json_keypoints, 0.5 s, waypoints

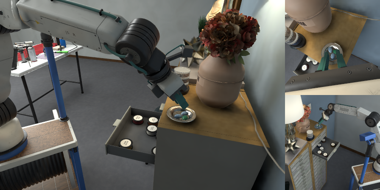R 734 516 246, 7 60 -80, 99 -11 0, 23. Camera 1087 184 519, -76 44 -47, 49 87 2
{"arm": {"points": [726.5, 443.5, 341.6, 713.0, 518.2, 246.2, 755.8, 513.4, 246.1]}}

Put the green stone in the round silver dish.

{"arm": {"points": [683.8, 374.7, 413.5, 651.5, 451.5, 318.2, 731.8, 442.5, 317.9]}}
